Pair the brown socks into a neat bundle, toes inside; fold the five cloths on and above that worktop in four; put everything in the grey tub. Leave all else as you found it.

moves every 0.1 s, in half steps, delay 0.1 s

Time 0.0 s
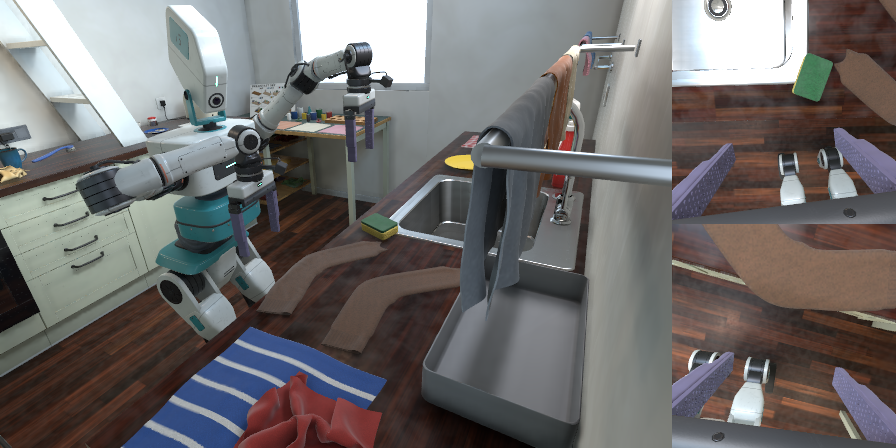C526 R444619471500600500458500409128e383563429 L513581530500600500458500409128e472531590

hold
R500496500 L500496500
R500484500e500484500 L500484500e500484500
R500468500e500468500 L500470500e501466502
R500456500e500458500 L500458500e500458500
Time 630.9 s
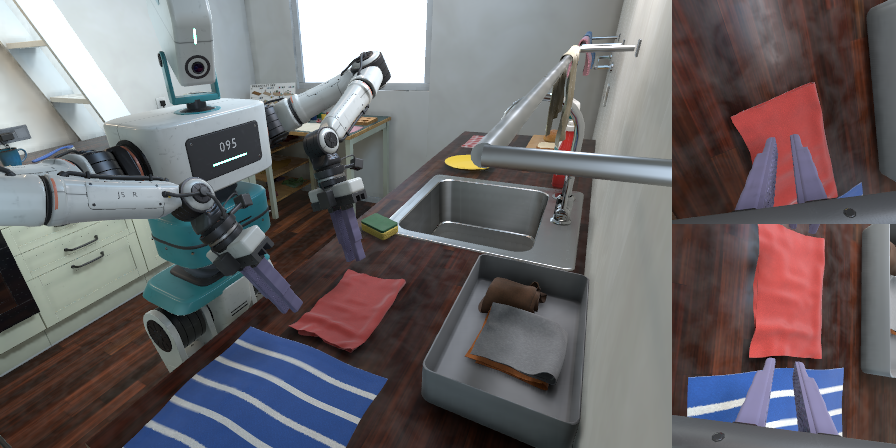C526 R472615396554584499570454445024e385534348 L504616437522593470572464441024e521524520

R502494483527508493500e431544496 L503500435512522505500
R499494488529508492503e436546501 L501500435511522503503
R499494490529508492500e441538504 L499500436513524503500
R497496490529508492503 L499500436514524505500
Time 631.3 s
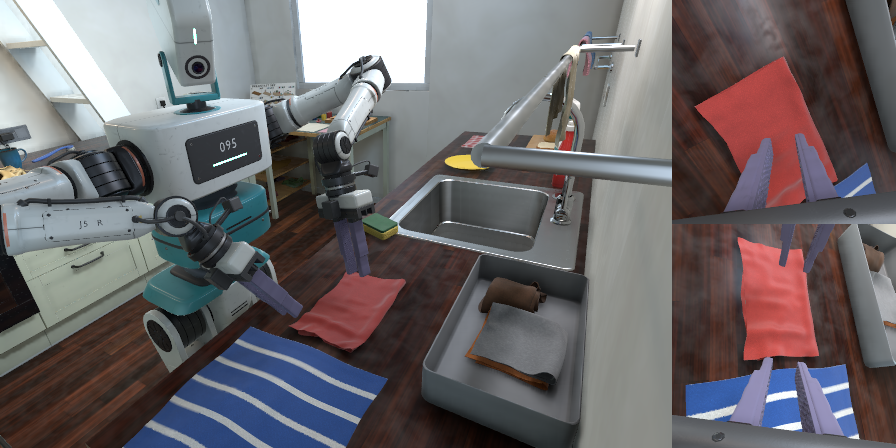C526 R473613393559579513564464432030e370543348 L505616422514596477562473426030e519526506

R498496492527508493500 L498502438512522505500
R495496495527508493503 L493502438511522503505
R493496498528508490500 L493504438513522503500
R491496498528508490503 L491504436513522503500
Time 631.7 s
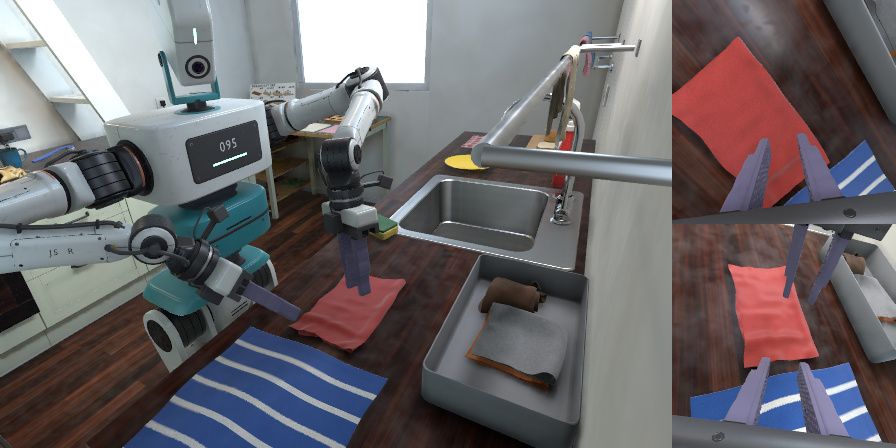C526 R472613391565572526557477421036e359549349 L503616408507599485549484414035e516531491

R488498501527508493500 L490506434511522503500
R486498502527508493500 L489506437511522503504
R487498504525506493500 L488506443511522503500
R488498503521506494500 L488504449509518504500
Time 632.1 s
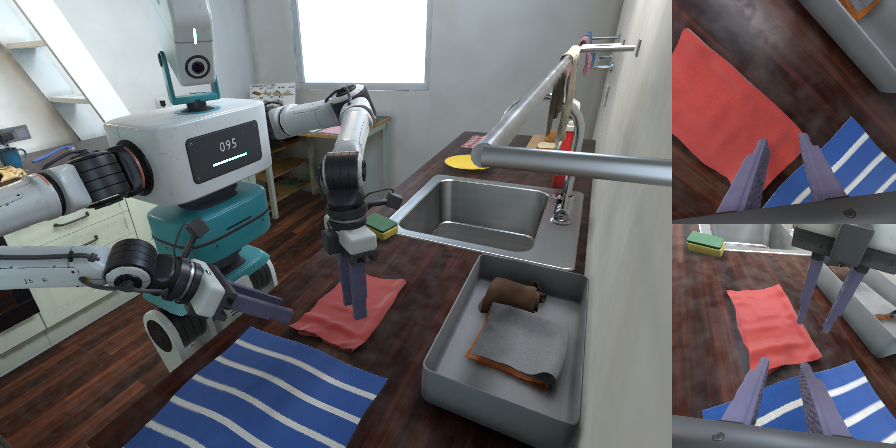C526 R469612391571561536551491414039e350554353 L501617394502600495534495406039e507538474

R492500502513504496500 L494502471504510501500e468526465
R498500501504502499503 L499500490e496524493
R501498502500500500500 Le510528506
Le510530506
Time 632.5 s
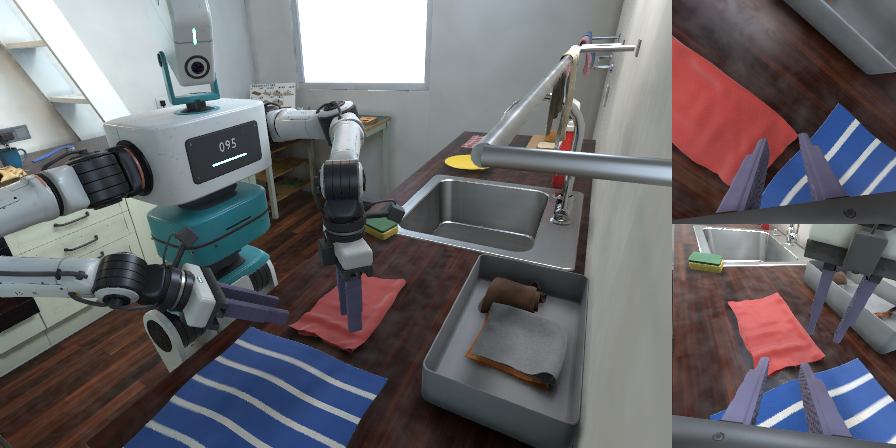C526 R468612392573556538549496413039e346556355 L499618389500600498527498404039e500545465

R498500501504500499500 L500502492500502500500
R495502504508502498500 L497502482504506501500e468518474
R494500502508502498500 L495502481504506501500e462514469
L495502489e482510486
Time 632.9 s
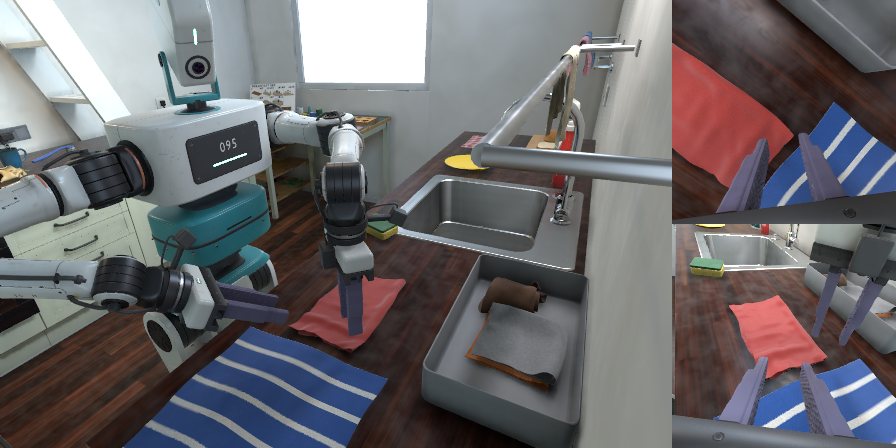C526 R467612392574554540548499412042e345557355 L499618387500600499525499403039e497550463

Le498504499
R501502502500500500500
hold
R500500500 L500500500
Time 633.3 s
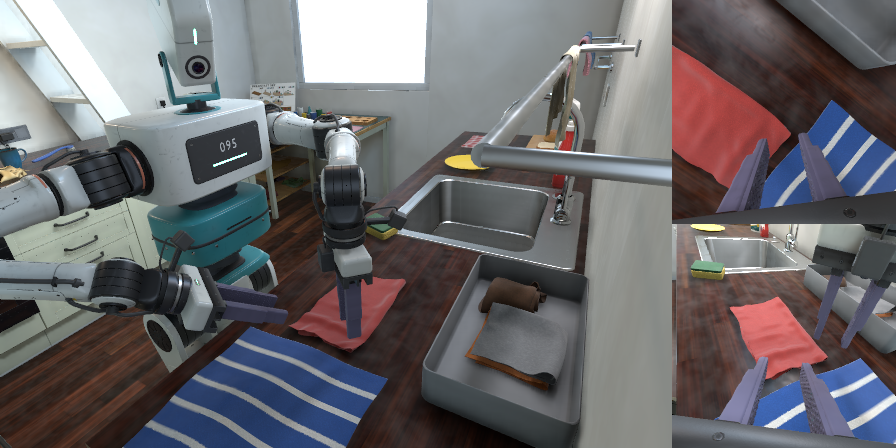C526 R467612392574553540548500412042e345557356 L499618386500600500524500403039e495552461

L501506502500496500500
L502514501500488500500
L502520501500482500500
L503522503500480500497
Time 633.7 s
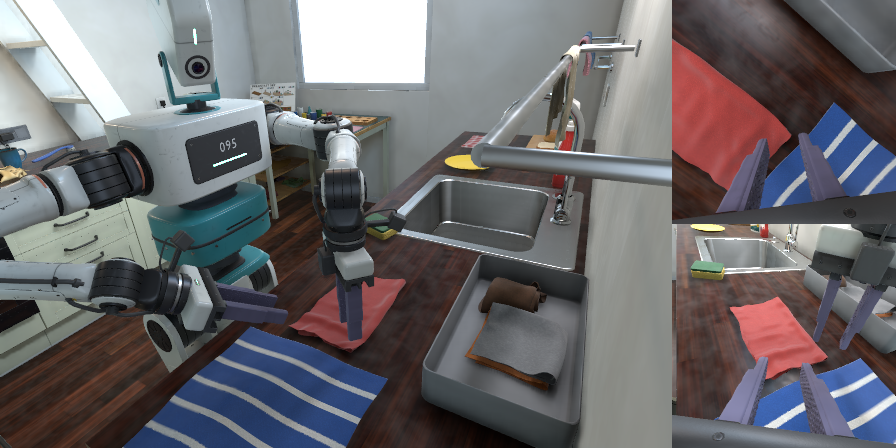C526 R467612392574553540548500412042e345557356 L499620386500600500530500405039e495552461

L503524503500480500500
L501520504500484500500
L501514502500488500500
L500516500500492500500
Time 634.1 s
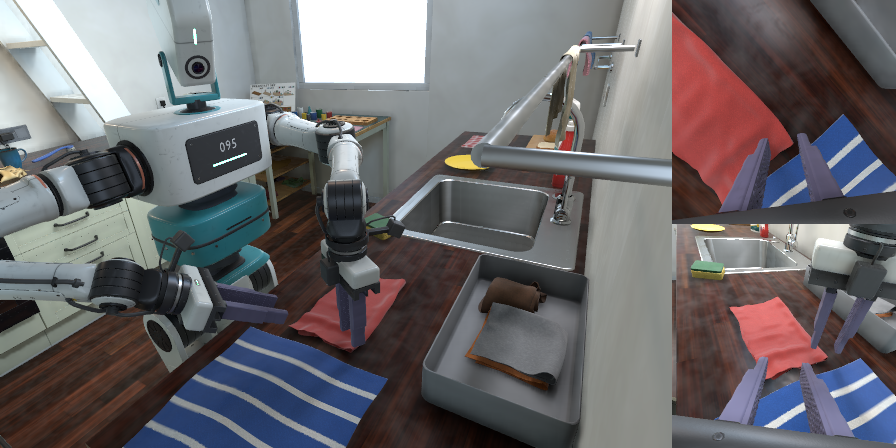C526 R467612392574553540548500412042e345557356 L499625387500600500542500409036e496555462

L500524500
L498528501
L500526500
L500520500
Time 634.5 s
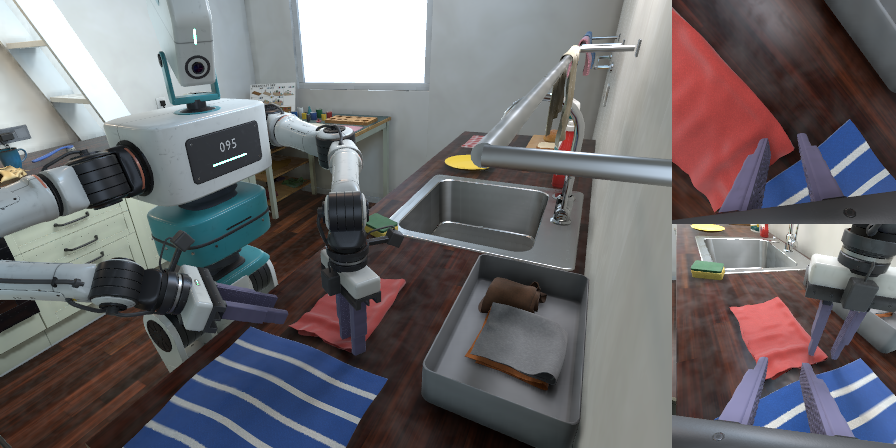C526 R467612392574553540548500412042e345557356 L499630387500600500545500411036e496557462

L500514500
L500508500
L500504500
L500504500500500500495
hold
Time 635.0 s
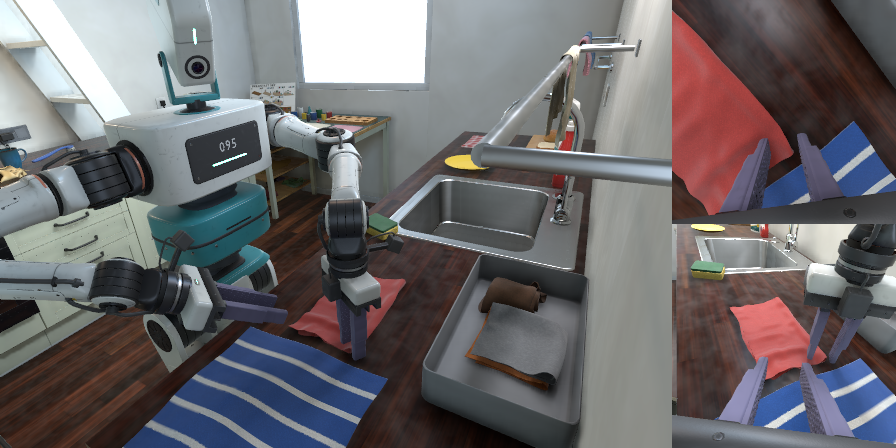C526 R467612392574553540548500412042e345557356 L499632387500600500545500411036e496559461

L501504502
hold
hold
hold
L500504500500500500495
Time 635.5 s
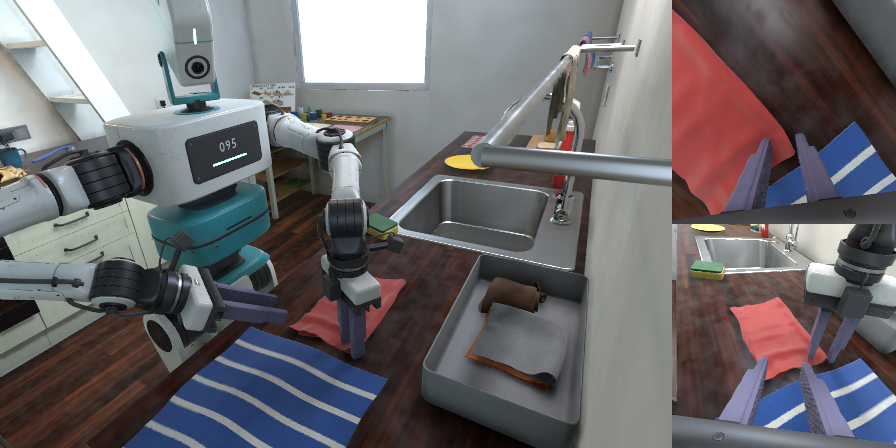C526 R467612392574553540548500412042e345557356 L499632387500600500545500411031e496559462

hold
L500504500500500500495
hold
L499504502499500498496
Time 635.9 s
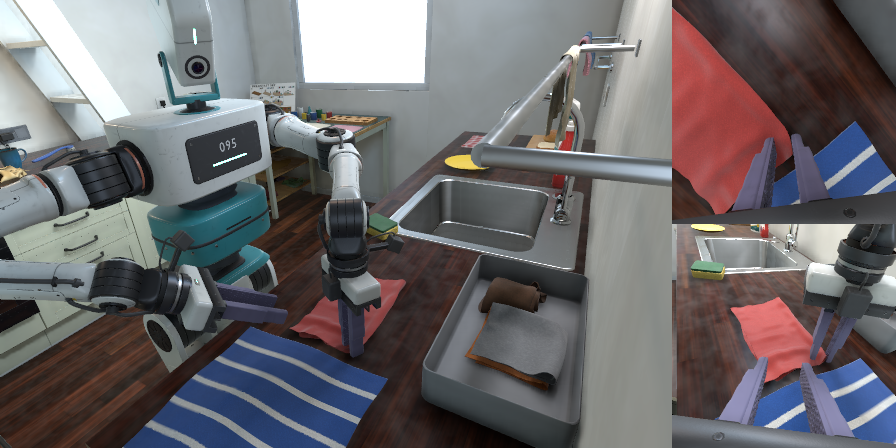C526 R467612392574553540548500412042e345557356 L499632387499600500545501411021e496559462

hold
hold
L501504502
L501504502500500500495
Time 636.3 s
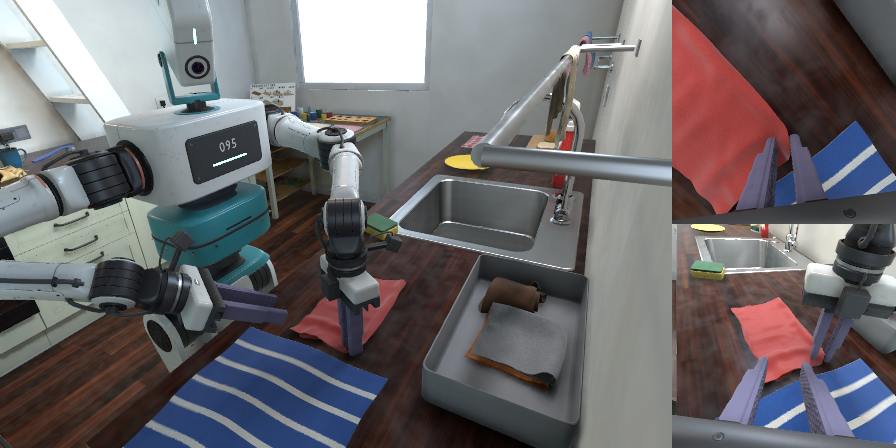C526 R467612392574553540548500412042e345557356 L499632387500600500545500411017e497559462

hold
L501504502500500500494
L499504502500500500494
L499504502
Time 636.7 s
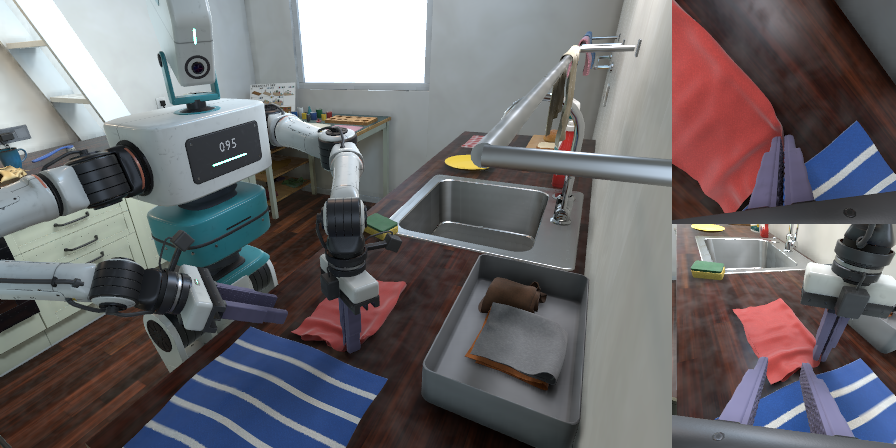C526 R467612392574553540548500412042e345557356 L499632388500600500545500411003e498558463

hold
hold
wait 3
L501498502
L501488504
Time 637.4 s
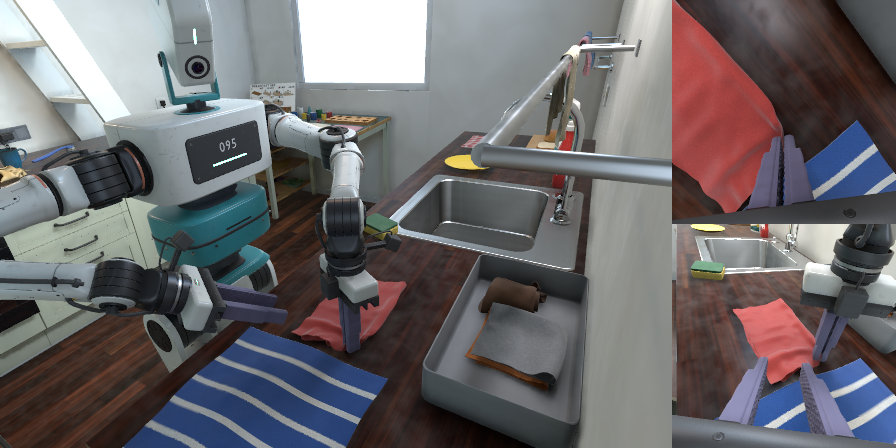C526 R467612392574553540548500412042e345557356 L499632388500600500545500411003e498558463

L499478504500502500495
L500472506501504502500
L500468508501504502500
L501464512499504504500
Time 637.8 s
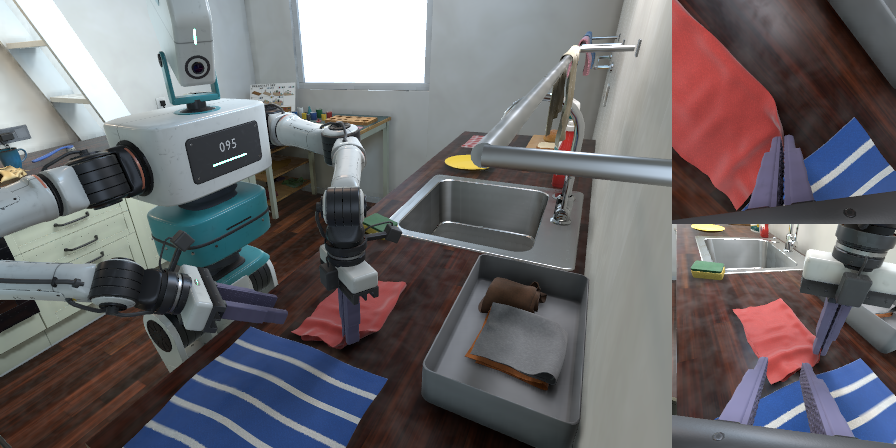C526 R467612392574553540548500412042e345557356 L499627389499600500543500410003e499556464

L498466515497506505500
L497468519498506507500
L498468521500506506500
L498470523500506506500
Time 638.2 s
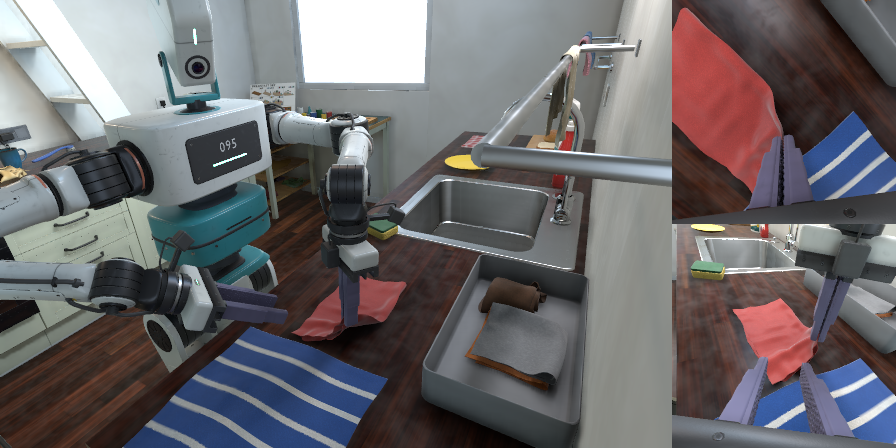C526 R467612392574553540548500412042e345557356 L499620393496600498539500408003e504553468

L497472526497508505500
L497472526497508505500
L497474528500508506500
L496478530500506506500
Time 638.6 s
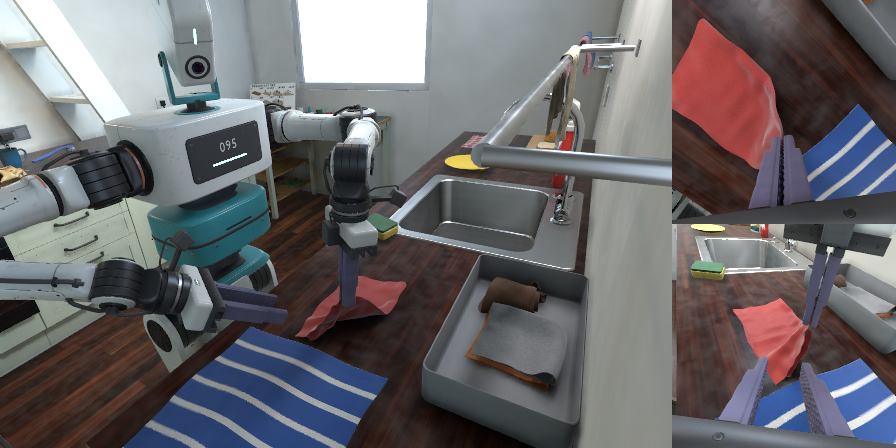C526 R467612392574553540548500412042e345557356 L498613398492600497534500406003e510550475

L494480531499506504500
L494482533499504504500
L496484530501504504500
L497488528501504504500
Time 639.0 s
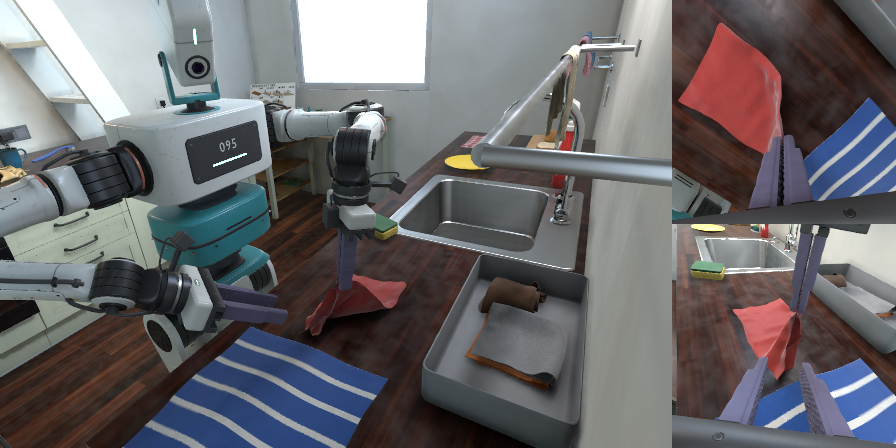C526 R467612392574553540548500412042e345557356 L497609405488599496531500405003e514548481

L496492522
L495494518499502502500
L499496511
hold
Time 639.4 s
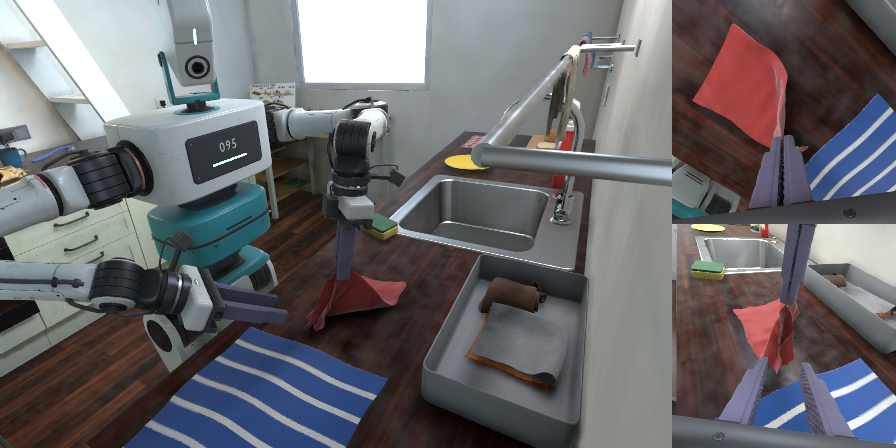C526 R467612392574553540548500412042e345557356 L496607410487599496529500404003e517548486

hold
hold
hold
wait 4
R506502498500494500503
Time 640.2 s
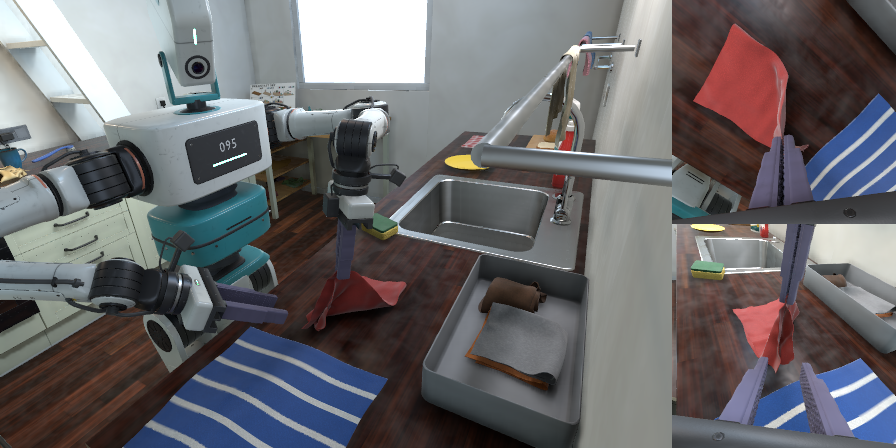C526 R467612392574553540548500412042e345557356 L496607410486599496529500404003e518548486

R513502496502488499507
R519502495501482498500
R524504496501478498513
R525506499503474497500
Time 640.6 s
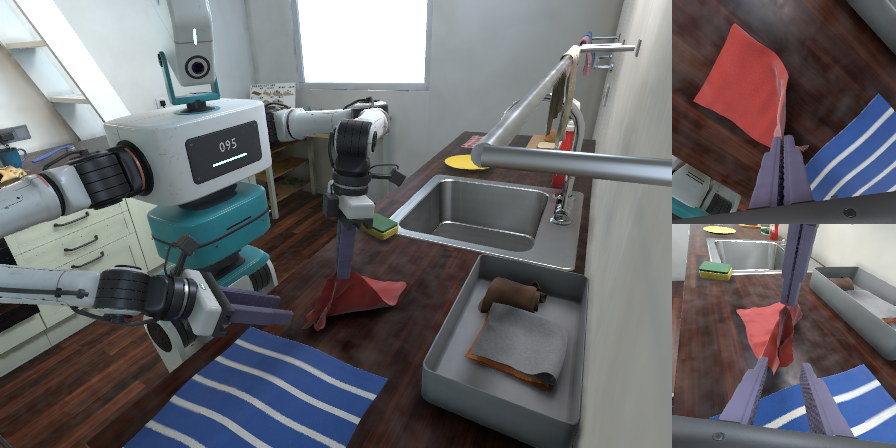C526 R469612391571552547555500417042e350555353 L496607410486599496529500404003e518548486

R527508501503472497505
R525508501503470495500
R522510504503472495504e560516484 Le500498500
R519510507503476495500e553522490
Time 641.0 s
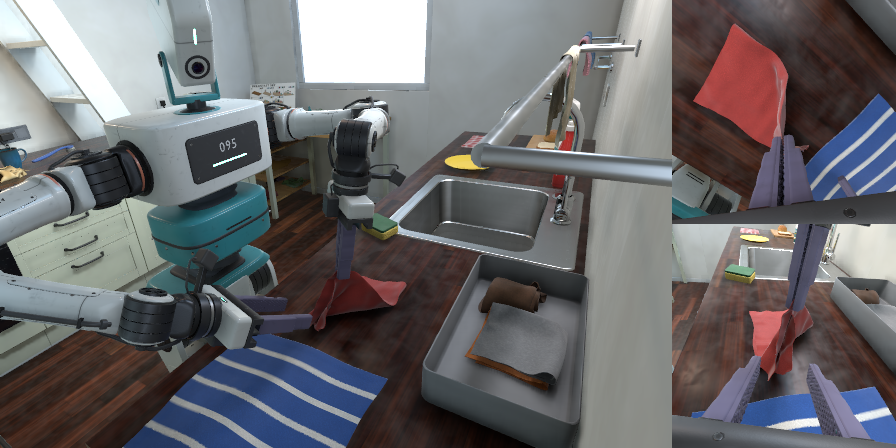C526 R475614391560550563572501430060e364555348 L496607410487599496529500404003e518548486

R515512510503480497500e543524492 Le500498500
R516514514502488499500e530520496
R520518519e522520498
R521518525e518520499
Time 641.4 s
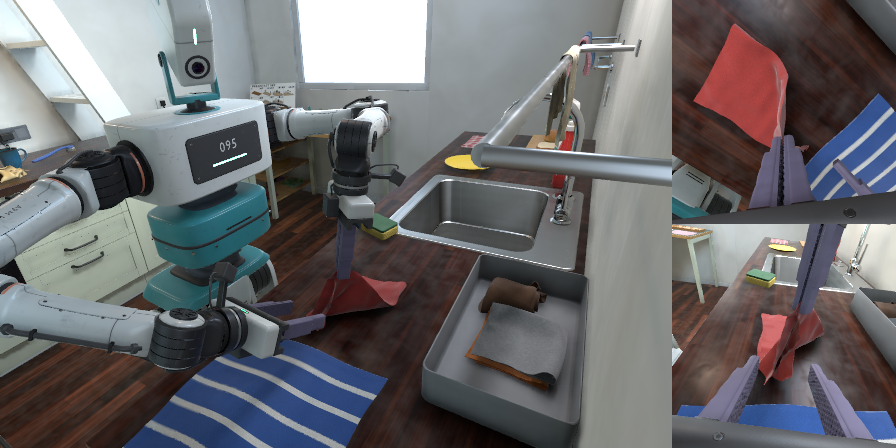C526 R479616394551547572582501442064e374560346 L496607410486599496529500404003e517547487

R523520531e521526500
R522520533e519524501
R519520532e517524502
R516516527
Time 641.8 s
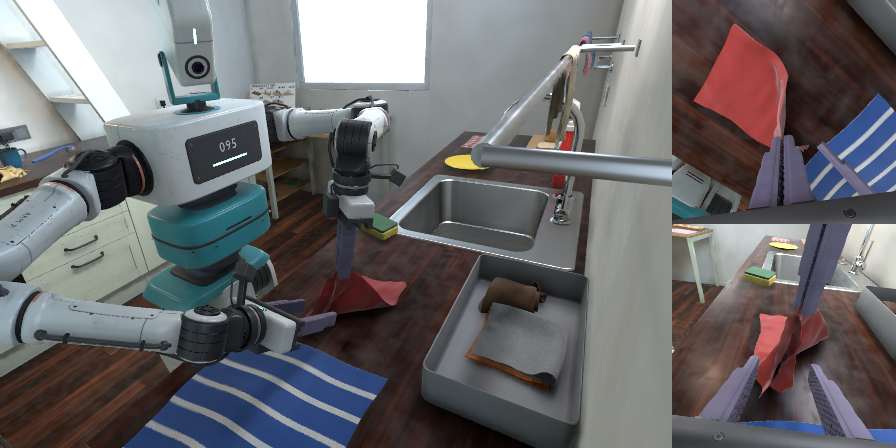C526 R484621400551547572582501442064e379565346 L496607410486599496529500404003e517547487

R510512522
R506504513
R501502504
hold
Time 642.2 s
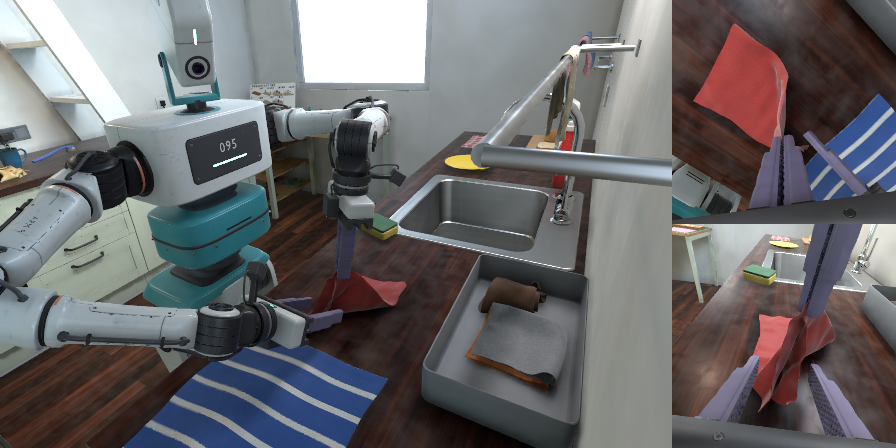C526 R486623405551547572582501442064e382568346 L496607410486599496529500404003e517548487

hold
R499500498500500500461
hold
R500500500
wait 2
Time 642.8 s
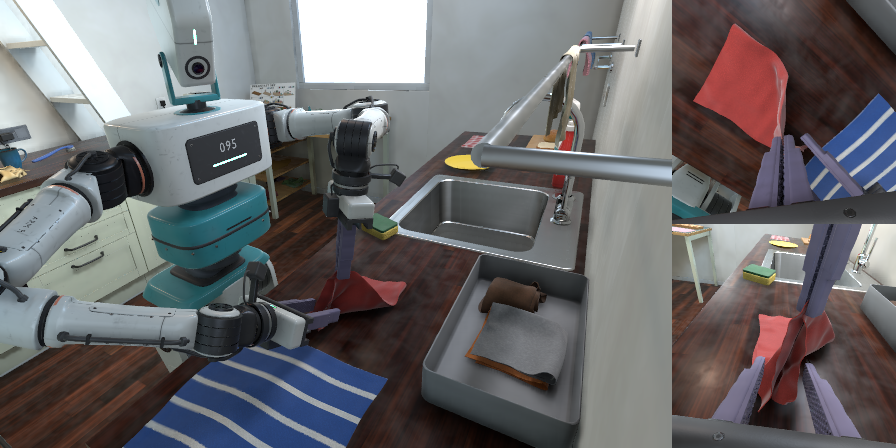C526 R486623405551547572581500442039e382568346 L496607410486599496529500404003e517548487

hold
R500500500500500500490
R500500500500500500490
R500500500500500500492
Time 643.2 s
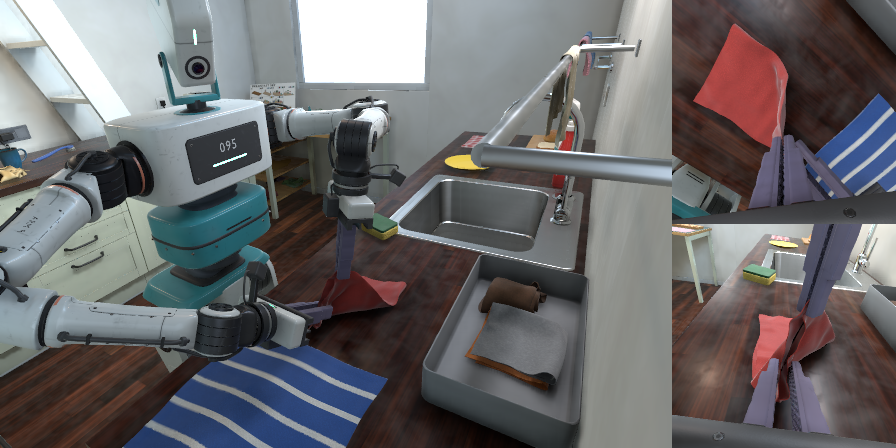C526 R486623405551547572581501442015e382568346 L496607410486599496529500404003e517548487

R500500500500500500492
R500500500500500500492
hold
R500500500500500500495
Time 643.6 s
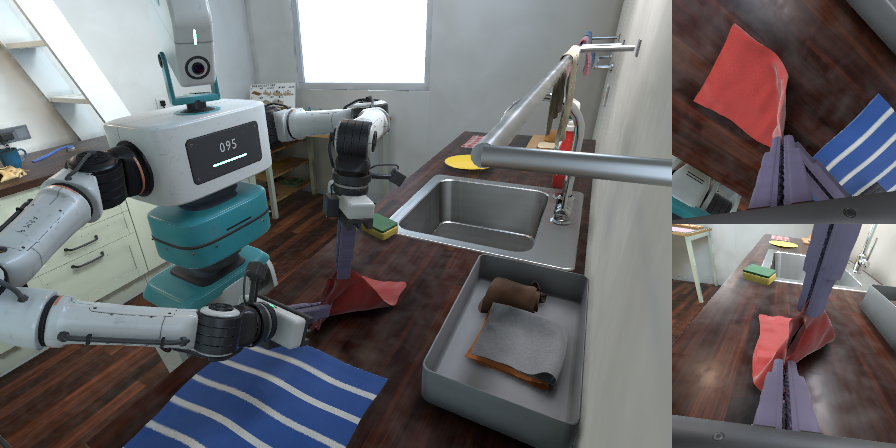C526 R486623405551547572581501442004e382568346 L496607410486599496529500404003e517548487

hold
hold
hold
hold
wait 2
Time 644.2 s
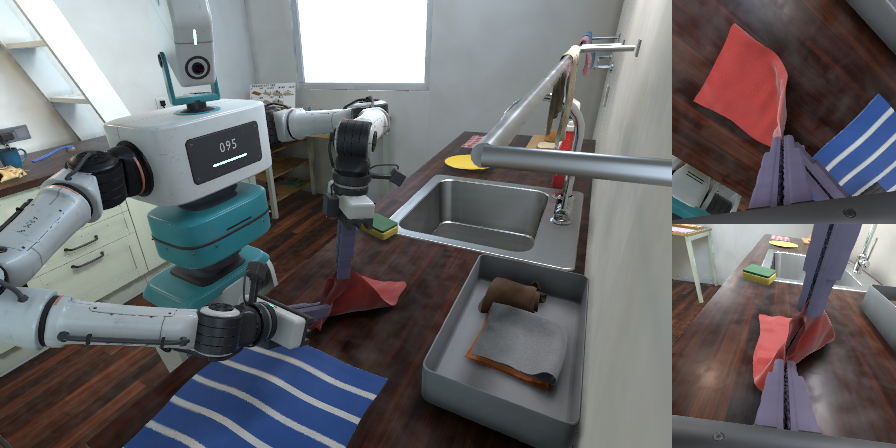C526 R486623405551547572581501442003e382568346 L496607410486599496529500404003e517548487

hold
R502492501494500502500 L502494506498498501500
R507484502488502501500 L505488511492494502500
R510478506485502504500 L509482516488490501500
R511474509483502505500 L512478520486488502500
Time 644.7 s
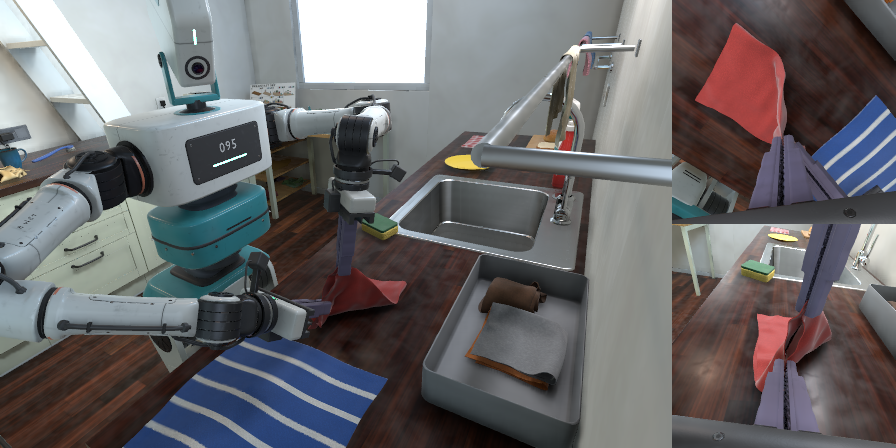C526 R487621405551552569581498441003e382565346 L497605412486599491532496405003e519547489

R511468511479500506500 L512474522483486505500
R513464511475500509500 L513472525483484505500
R516462512475502509500 L516472527483484505500
R516460512475502507500e537434506 L518470526481484505500
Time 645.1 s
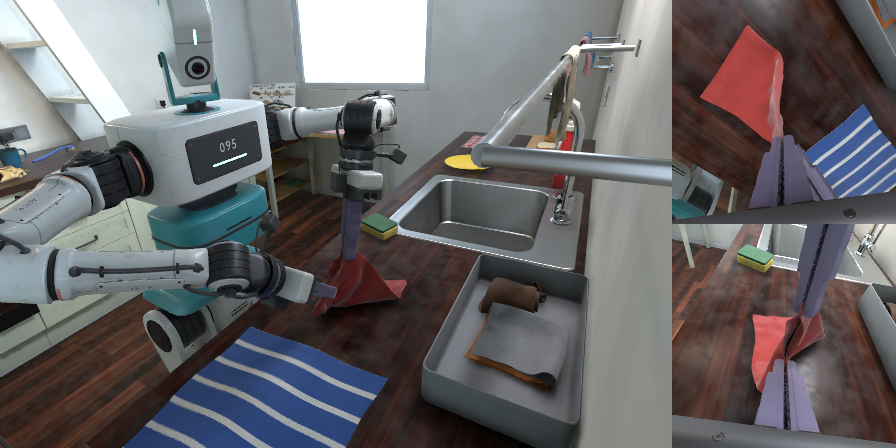C526 R490614408549565558581492442003e387555346 L500600417486596477543485411003e524547503

R516460512475502507500e538430510 L516472527481484505500
R516460514475502507500e542430515 L516472529483484507500
R518460514475502507500 L518472528484484509500
R519458516475504507500 L520472528482484511500
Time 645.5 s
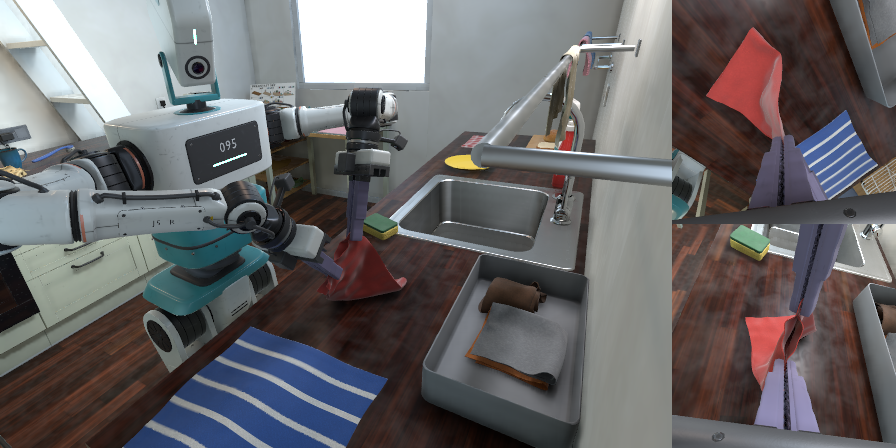C526 R493606410546576546580486442003e395540348 L503594422486592464553476419003e527548519

R519458516477504506500 L520472528482484511500
R519456516477502506500 L520470526484486511500
R517454510475502507500 L518470520484486509500
R518452505475502507500e539440543 L516468514484484509500
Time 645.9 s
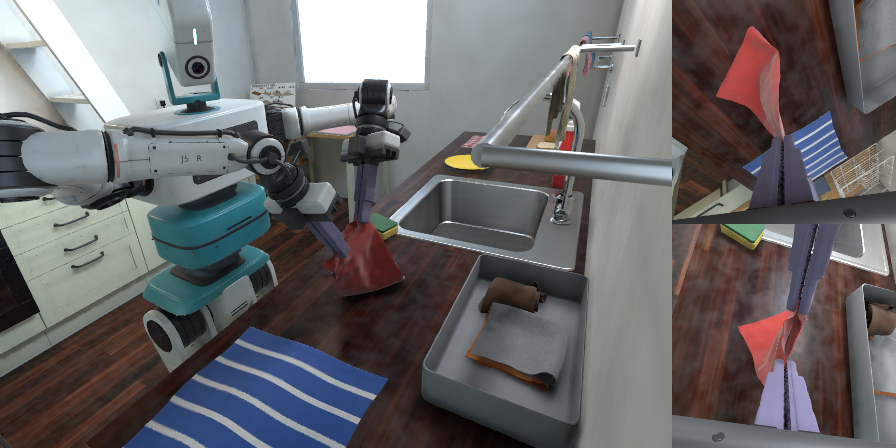C526 R498595414543586528580478444003e405527354 L508587429484584448565470430003e527551534

R517450502479502506500e530446541 L515466508484486511500
R516448500481500505500e525456539 L514464505487488512500
R515446496481500505500e523460537 L517462502489490511500
R517444493481502505500e523462539 L518458499488490510500
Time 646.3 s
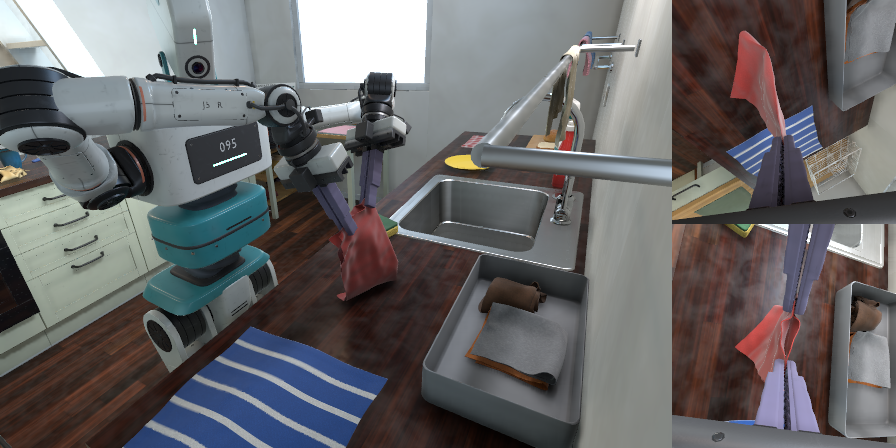C526 R501585414539591514581474447003e413515364 L511580431483577439573468440003e525552543

R519446493483502505500e521466540 L518458497486488510500
R518450489483502505500 L517460493488490510500
R519452485485502500500 L519460486491494505500
R521454478490500494500 L519458478493496498500
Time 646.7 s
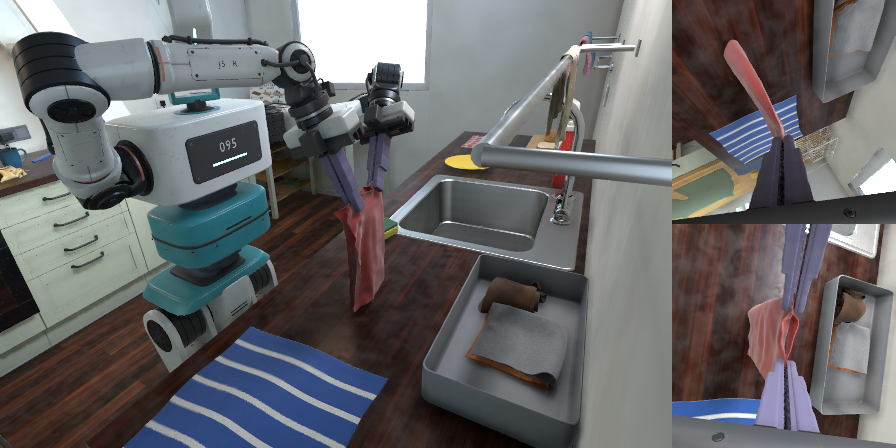C526 R506572412535594500581469450003e417508372 L515570430483569430581469450003e524552546

R522456467493500491500 L520458467493498491500
R521456457495500491500 L520458459495500489500
R520460451495500491500e484494496 L520460453495500491500
R521466449493500489500 L521464449493498491500
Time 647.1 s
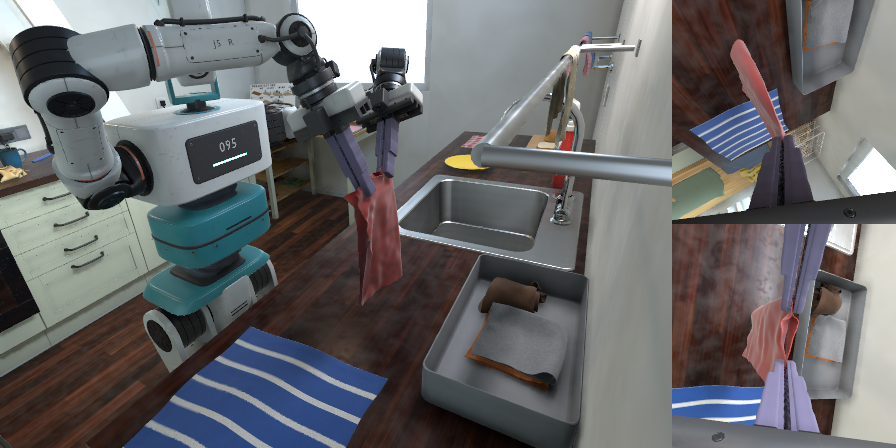C526 R510562405541591496579463452003e417506373 L519560422487567427579462451003e525549540

R522472450493500489500 L522472450493498491500e503480460
R524478450493500491500 L524476452493500491500e502484462
R525482449496500493500 L526482451493500491500e501488460
R526486451496500493500 L526488451496498493500
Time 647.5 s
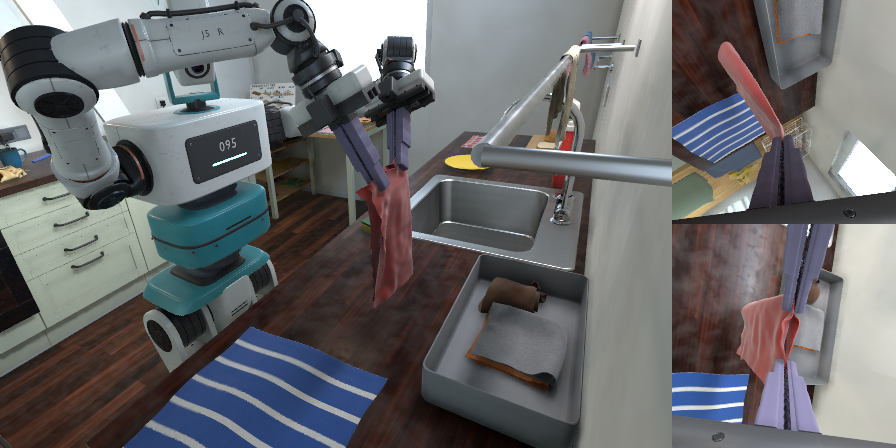C526 R515556394546588492576455454003e415506372 L524554411491564424576456453003e526545530

R525488449496500493500 L526488451496498493500
R527490449496500493500 L528488451494500493500
R527492453494502493500 L527492453494500493500
R526494458494502493500 L525496456496498493500
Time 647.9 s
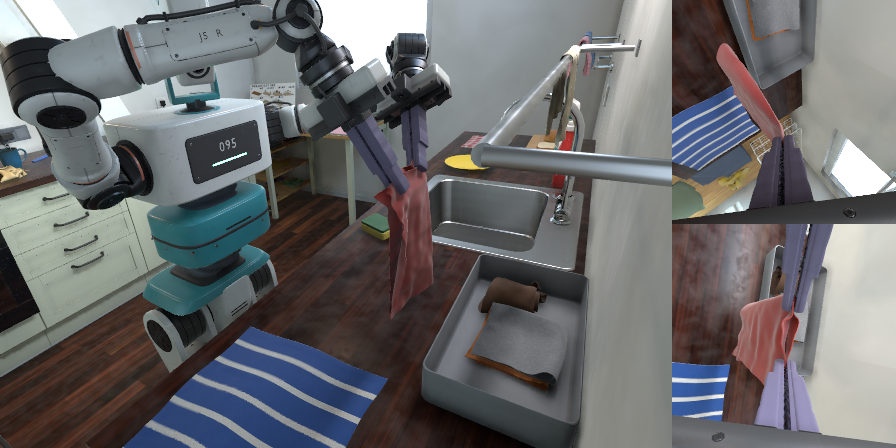C526 R521554382551586489574451455003e416509370 L530552400494562422574451455003e526543521

R521496465496500495500 L520496466
R515498473499500496500e502504499 L514496475497500497500
R506498486 L509500487
R501498498498500499500
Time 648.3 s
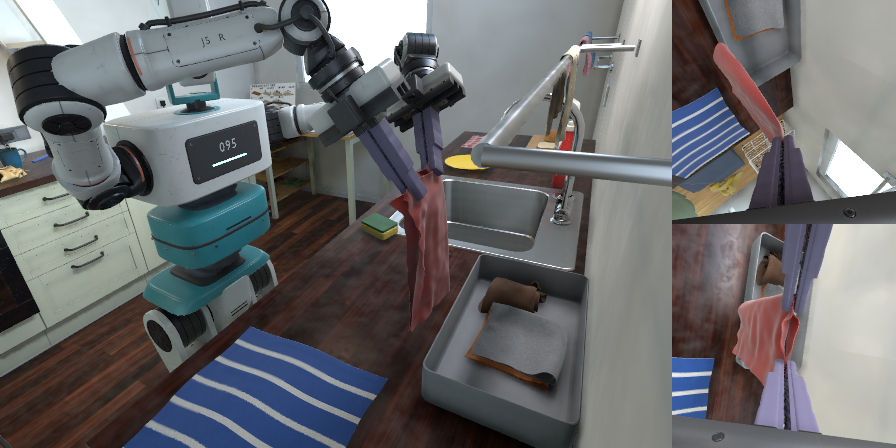C526 R525553375553584488572447455003e417510369 L534551393496561421573448456003e526542513

R500498500
hold
hold
L500500500
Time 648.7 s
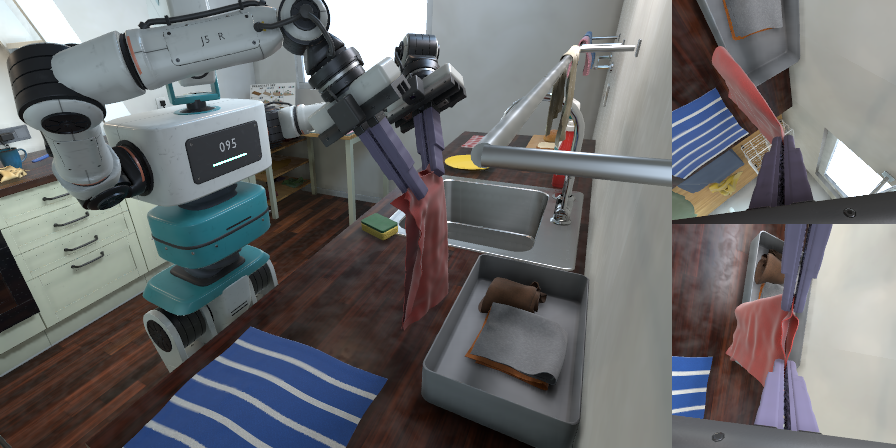C526 R526553375554583487572447456003e417510370 L534551393496561421573447456003e526543513

hold
hold
hold
hold
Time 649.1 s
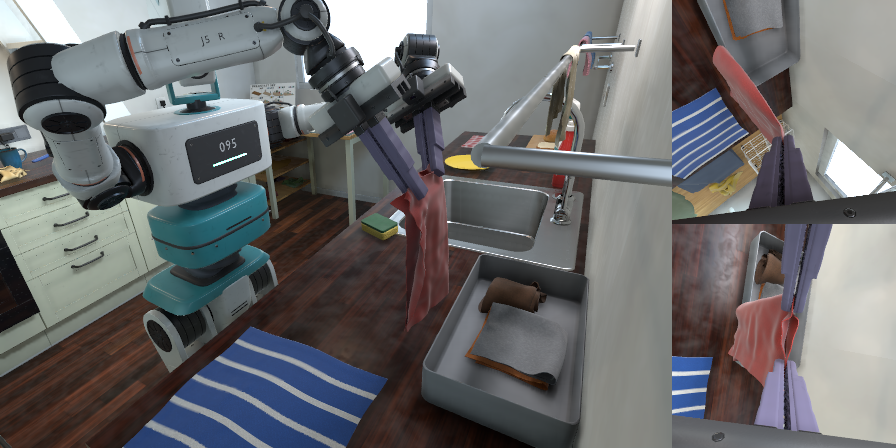C526 R526553375554583487572447456003e417510370 L534551393496561421573447456003e526543513

hold
hold
hold
hold
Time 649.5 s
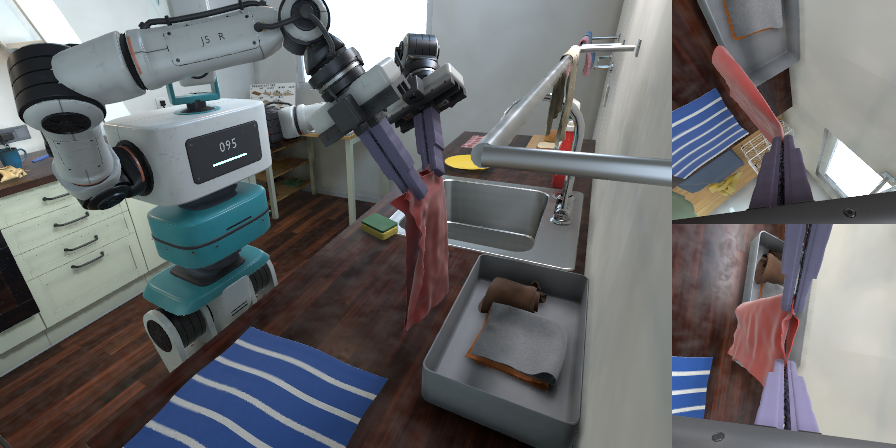C526 R526553375554583487572447456003e417510370 L534551393496561421573447456003e526543513

hold
hold
hold
hold
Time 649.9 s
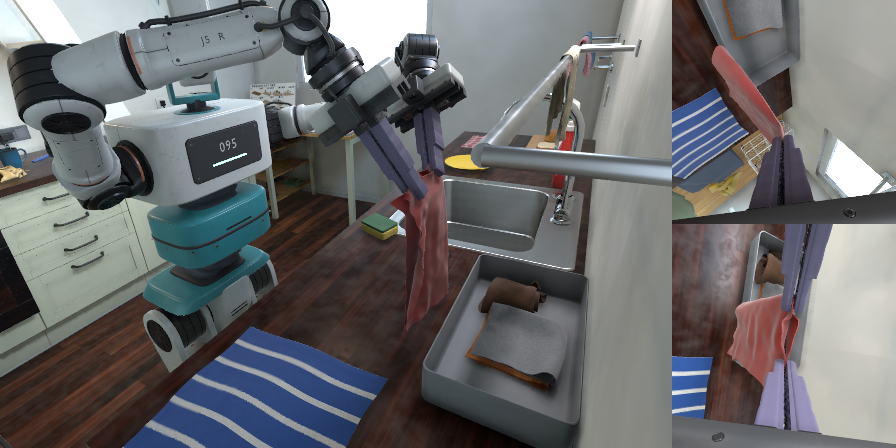C526 R526553375554583487572447456003e417510370 L534551393496561421573447456003e526543513

hold
hold
hold
hold
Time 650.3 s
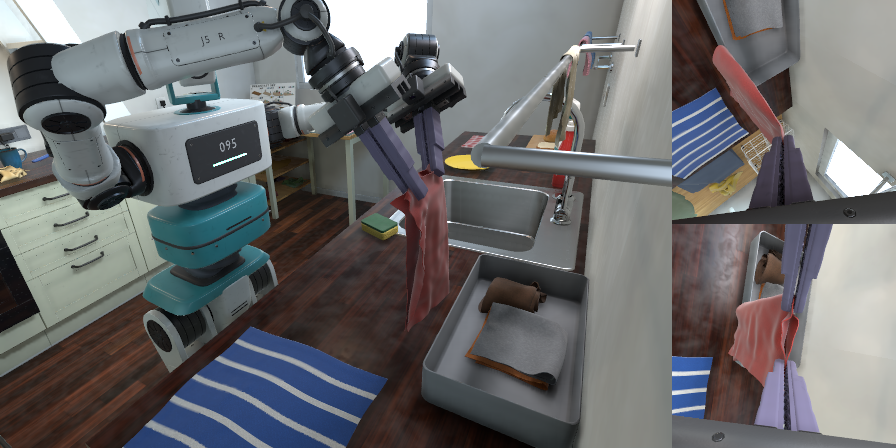C526 R526553375554583487572447456003e417510370 L534551393496561421573447456003e526543513

hold
hold
hold
R505500495 L505500495
R509500489 L511500489499498498500
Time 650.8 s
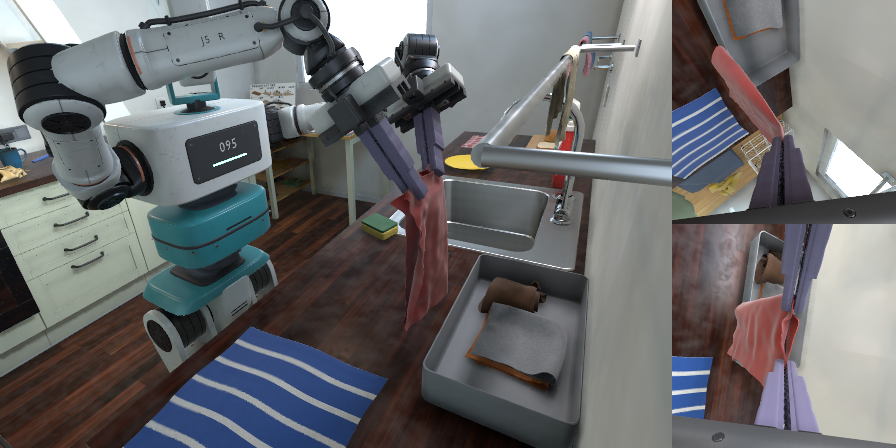C526 R526553375554583487572447456003e417510370 L534551393496561421573447456003e526543513

R514502484499500498500 L516502483
R517502481 L517502481499500496500
R517504481499500496500 L519504478501500496500
R519506480 L523504479499498496500
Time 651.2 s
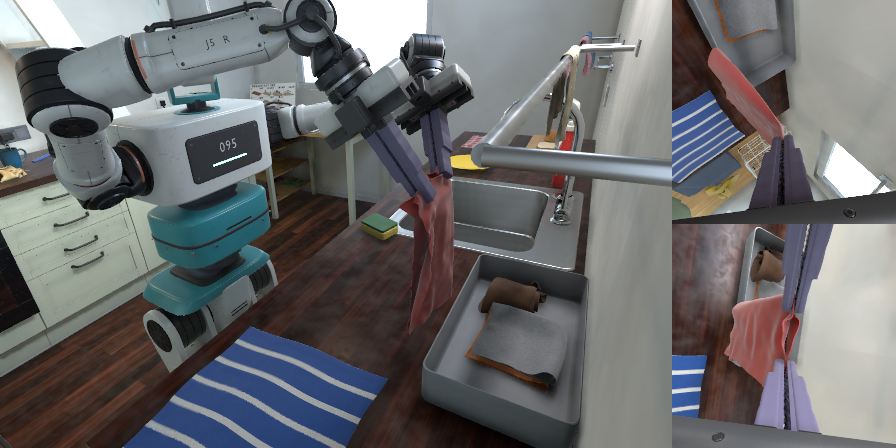C526 R528553372554583487572446456003e419512370 L537551390497561421572446456003e525542510

R517506481497500497500 L520504482499498496500
R517508485 L519508486
R515510488 L517510487499498498500
R514516490499500498500 L516516489
